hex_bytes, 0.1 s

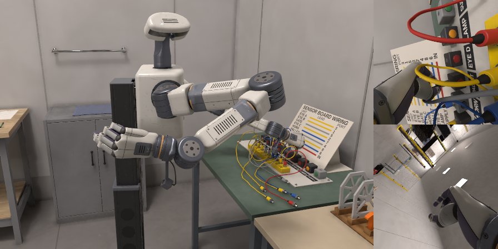R -211 258 773, -80 -25 55, -55 -8 -83, 12, tips 15 28 125, 15 66 125, 6 44 74, -10 40 66, -22 39 59. L 600 617 1632, 36 60 72, -90 1 44, 0, tips 13 -37 124, 16 -53 126, 7 -44 68, -10 -40 60, -21 -40 54. Base. Camera 710, 0 29 96, 100 0 0

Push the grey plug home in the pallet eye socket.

800800800800800800DEE8008008008008008008008008008008008008008008008137FC80D800800800FF9800800800800800800800800800800800800800800800800800800
